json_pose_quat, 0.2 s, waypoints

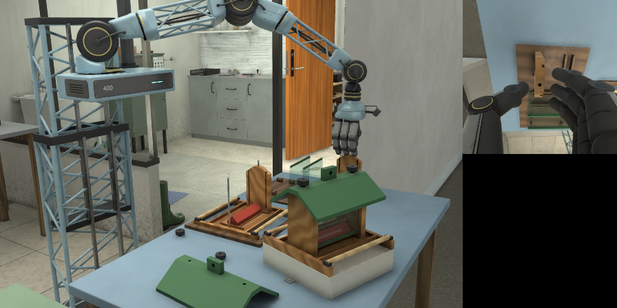R 690 604 185, 1 -5 -100, 12 -99 5, 36, tips 0 -31 176, 30 29 178, 0 29 178, -30 29 178. Base. Camera 1483 -933 609, -65 72 -25, 75 66 -3
{"arm": {"position": [0.690, 0.604, 0.185], "rotation": [0.027, 0.998, 0.061, 0.004], "gripper": 0.036, "thumb": [0.000, -0.031, 0.176], "index": [0.030, 0.029, 0.178], "middle": [0.000, 0.029, 0.178], "ring": [-0.030, 0.029, 0.178]}, "base": [0.000, 0.000, 0.000]}

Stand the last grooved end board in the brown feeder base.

{"arm": {"position": [0.690, 0.604, 0.162], "rotation": [0.026, 0.998, 0.061, -0.001], "thumb": [0.000, -0.031, 0.175]}}
